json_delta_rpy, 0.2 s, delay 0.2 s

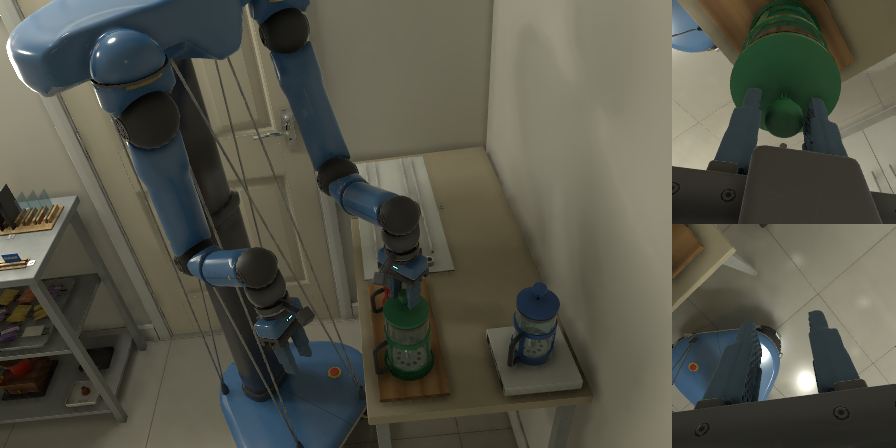R 401 -300 216, 28 -8 -96, 7 -99 10, 39. L 519 -66 229, 0 0 -100, 98 -18 0, 36. Base. Camera 944 -795 1136, -48 61 -63, 84 54 -12

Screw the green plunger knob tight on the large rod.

{"left": {"position": {"x": 0.3, "y": -0.1, "z": -0.4}, "rotation": {"roll": 0.0, "pitch": -0.1, "yaw": 1.6}, "grip": 0.00}}
